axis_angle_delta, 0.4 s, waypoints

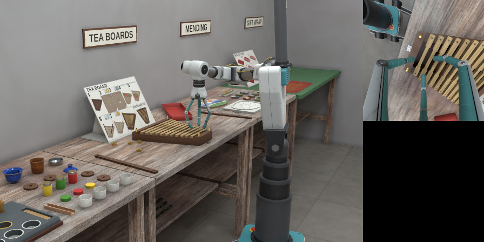R 419 -147 78, 0 -1 -100, 95 -30 0, 60, tips 0 -34 200, 32 19 200, -32 19 200. Base. Camera -212 1920 687, 32 -91 -26, -94 -33 1

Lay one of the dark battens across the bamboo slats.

position: 1.7 -8.5 1.1; rotation: 0.01 0.00 -1.00 32.7; gripper: 4.0; thumb: 0.0 0.7 0.0; index: -0.9 -0.6 0.0; middle: 0.9 -0.6 0.0
base: 0.0 0.0 0.0
